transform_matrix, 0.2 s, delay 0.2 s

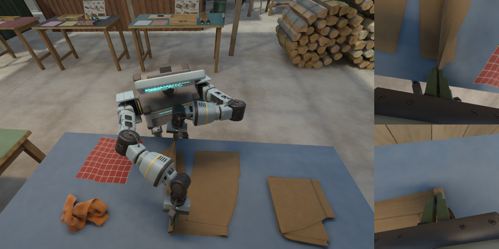R 730 -186 882, 35 -35 -87, -43 -89 19, 5. L 329 -38 947, -5 -16 -99, -38 -91 17, 2. Base. Camera 964 -177 1736, -66 23 -72, 36 93 -4
right matrix: 0.833 -0.425 0.354 0.730 -0.303 -0.886 -0.351 -0.186 0.463 0.186 -0.867 0.882; gripper: 0.005
left matrix: 0.925 -0.376 -0.052 0.329 -0.379 -0.911 -0.161 -0.038 0.013 0.168 -0.986 0.947; gripper: 0.002
base: 0.000 0.000 0.000

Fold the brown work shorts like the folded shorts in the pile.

right matrix: 0.833 -0.426 0.352 0.731 -0.303 -0.885 -0.354 -0.186 0.462 0.188 -0.866 0.882; gripper: 0.004
left matrix: 0.925 -0.376 -0.053 0.329 -0.379 -0.911 -0.162 -0.038 0.013 0.170 -0.985 0.947; gripper: 0.003
base: 0.023 0.066 -0.044
